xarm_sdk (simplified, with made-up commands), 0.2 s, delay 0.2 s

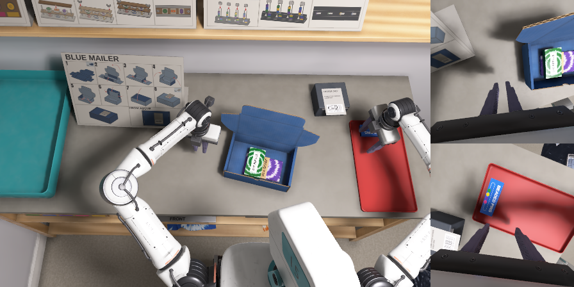R 567 -356 881, 4 1 -100, -97 -25 -5, 72. L 492 246 922, 0 0 -100, -21 -98 0, 20. Base. Camera 8 183 2127, 39 1 -92, 4 -100 1
right.set_servo_cartesian([566.7, -355.9, 881.5, -177.3, 0.1, -75.7])
right.set_gripper_position(481)
left.set_servo_cartesian([492.3, 245.5, 921.5, 179.9, 0.1, -12.1])
left.set_gripper_position(132)
base.move(0.0, 0.0, 0.0)

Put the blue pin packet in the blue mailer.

right.set_servo_cartesian([626.0, -413.7, 871.1, -176.5, -0.3, -86.5])
left.set_servo_cartesian([492.4, 245.7, 921.3, 179.9, 0.1, -12.1])
base.move(0.3, 0.0, 0.0)
